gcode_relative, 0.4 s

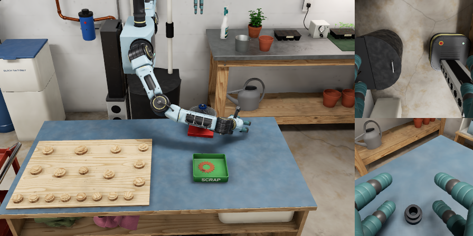R 592 -359 50, 56 71 -44, 79 -62 0, 45, tips 19 -31 131, 19 30 131, -19 31 131, -19 -30 131. L 382 422 397, 0 0 -100, 0 -100 0, 112, tips 19 66 131, 19 -66 131, -19 -66 131, -19 66 131. Base. Camera 277 -1733 1031, -1 82 -57, 100 1 0

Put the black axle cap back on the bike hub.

T1 G91 G1 X-0.9 Y0.7 Z-20.3 A0.0 B0.0 C0.0 S23.6
T1 M100 (thumb) 0.0 12.7 -1.6
T1 M100 (index) 0.0 -14.3 -0.9
T1 M100 (middle) 0.0 -14.3 -0.9
T1 M100 (ring) 0.0 14.3 -0.9
